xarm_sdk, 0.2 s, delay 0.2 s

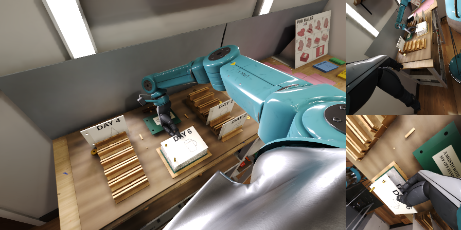R 368 -308 882, -98 6 -21, 21 -1 -98, 1, tips 16 40 124, 20 58 126, 3 55 124. L 361 330 1055, 0 0 -100, -49 87 0, 96, tips 15 12 123, 21 -106 124, 4 -106 125. Base. Head -42 48. Camera 118 -53 1388, 50 -45 -74, -67 -74 0
right.set_servo_cartesian([368.4, -307.9, 882.3, -102.3, 0.1, 86.6])
right.set_gripper_position(12)
right.move_thumb(16.1, 40.2, 123.7)
right.move_index(20.2, 57.9, 125.5)
right.move_middle(3.4, 55.3, 124.2)
left.set_servo_cartesian([361.3, 330.2, 1055.2, -180.0, 0.1, -150.5])
left.set_gripper_position(850)
left.move_thumb(15.2, 12.0, 123.1)
left.move_index(21.2, -105.7, 124.2)
left.move_middle(4.1, -106.2, 125.3)
base.move(0.0, 0.0, 0.0)
head.move(-42.3, 47.6)

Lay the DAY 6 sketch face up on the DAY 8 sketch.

right.set_servo_cartesian([365.8, -307.9, 878.9, -117.8, 7.7, 87.1])
right.set_gripper_position(120)
right.move_thumb(15.0, 32.5, 124.3)
right.move_index(20.2, 61.5, 125.6)
right.move_middle(3.9, 60.5, 124.7)
left.set_servo_cartesian([361.2, 330.2, 1055.2, -180.0, 0.1, -150.5])
